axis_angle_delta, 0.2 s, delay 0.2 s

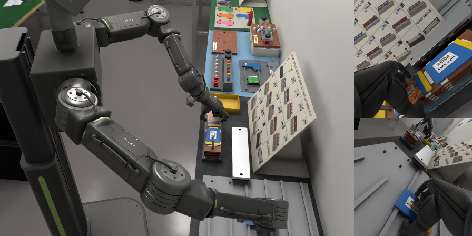R 543 -383 7, 0 0 -100, 30 96 0, 36, tips 12 6 94, 13 73 95, 5 36 62, -8 34 56, -18 33 50. L 525 45 50, -1 0 -100, -96 29 1, 35, tips 13 -7 93, 13 -72 94, 5 -36 62, -8 -34 56, -18 -33 50. Base. Camera 205 -932 899, 14 76 -63, 98 -18 -1

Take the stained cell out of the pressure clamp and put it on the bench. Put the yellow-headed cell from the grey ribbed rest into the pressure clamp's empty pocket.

right position: 0.0 0.1 0.1; gripper: 2.6; thumb: 0.1 0.9 -0.3; index: 0.1 -1.0 -0.3; middle: 0.0 0.0 -0.1; ring: 0.0 0.0 -0.1; little: 0.0 0.0 0.0
left position: 0.0 0.0 0.0; gripper: 2.3; thumb: 0.1 -1.0 -0.3; index: 0.1 0.9 -0.3; middle: 0.0 0.0 -0.1; ring: 0.0 0.0 0.0; little: 0.1 0.0 -0.1
base: 0.0 0.0 0.0
